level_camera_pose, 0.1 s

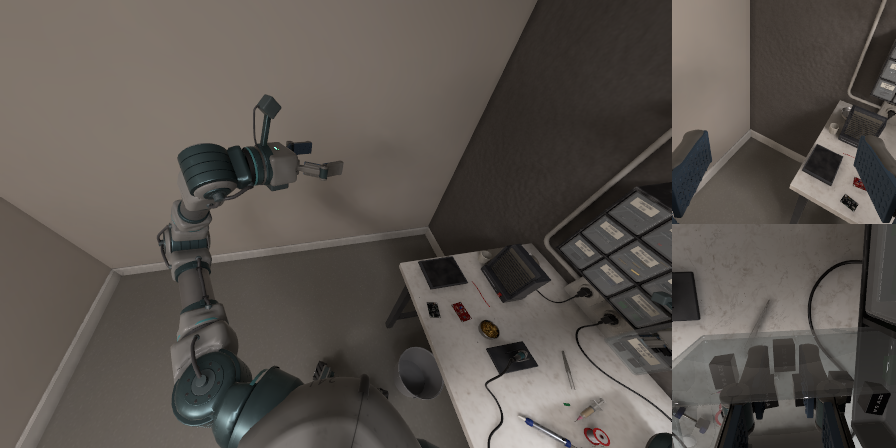R 818 673 152, 4 98 19, 98 -7 17, 22. L -23 262 404, 77 26 58, 61 -7 -79, 96. Base. Camera 906, 0 76 65, 100 0 0
R704668288504598519598493517022 L494565351577526558561493421096 B500500500

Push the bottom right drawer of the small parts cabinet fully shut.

R705663287506598520598490516022 L494565351577525558561493421096
